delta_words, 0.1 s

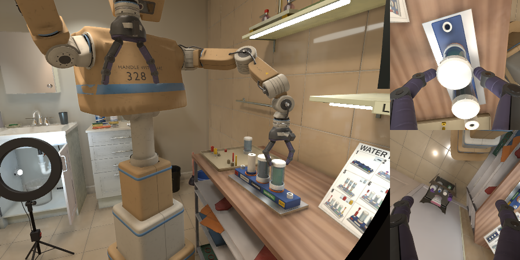R -165 -15 575, 0 100 0, 70 0 71, 126, tips 0 -74 146, 0 74 147. L 329 318 797, 0 100 0, -99 0 -17, 58, tips 0 38 145, 0 -37 146. Base. Camera 1286, 0 22 98, 100 2 0

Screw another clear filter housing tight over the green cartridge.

R right 0i500500500 L up 7 ccw 9 open 5t500502500i500498500 B500500500
